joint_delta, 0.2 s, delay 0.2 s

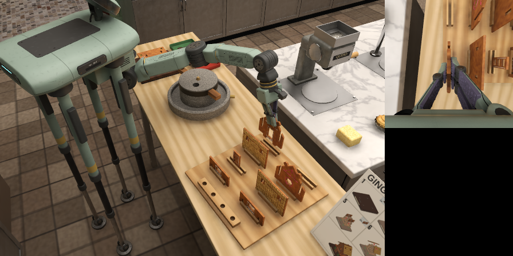R joints 45 107 83 50 79 87 8, 417 -693 168, -8 -33 -94, -96 26 -1, 7. Torso joints 618. Base. Camera -467 -1137 1045, 51 52 -69, 68 -73 -5

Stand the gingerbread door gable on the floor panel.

R368558466659481537457493
